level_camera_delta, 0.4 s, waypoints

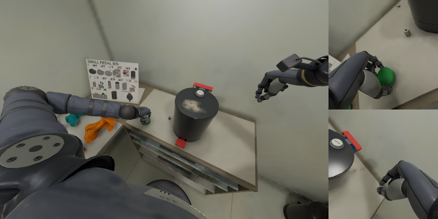R 354 285 292, 0 100 -1, 13 1 99, 0, tips 15 38 125, 16 56 125, 7 44 74, -10 40 66, -22 39 59. L -116 602 402, 0 100 0, -46 0 -89, 28, tips 15 -17 124, 15 -77 125, 6 -44 68, -10 -40 61, -21 -39 55. Base. Camera 636, 0 77 63, 100 0 0

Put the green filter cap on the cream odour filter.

R500500500t500500500i500500500m500500499r500500499l500500499 L500472500500500500486t501483497i502518497m500500496r500499496l500499497 B500500500
